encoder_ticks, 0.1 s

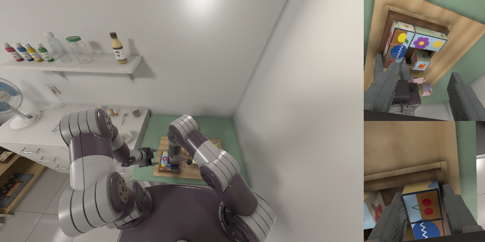R joints -45 59 7 105 2 8 -48, 320 73 52, 0 0 -100, -100 -1 0, 49. L joints 26 -6 64 119 -70 -32 -33, 320 195 181, 41 -35 -84, 90 28 33, 66. Torso joints 783. Base. Camera 19 8 876, 65 5 -75, 8 -100 0
1536,2722,2133,3248,2074,2137,1503,49,2347,1982,2780,3397,1247,1688,1676,66,783,0,0,2048

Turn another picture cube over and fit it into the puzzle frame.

1536,2687,2129,3269,2070,2154,1507,49,2347,1982,2780,3398,1247,1688,1675,66,783,0,0,2048
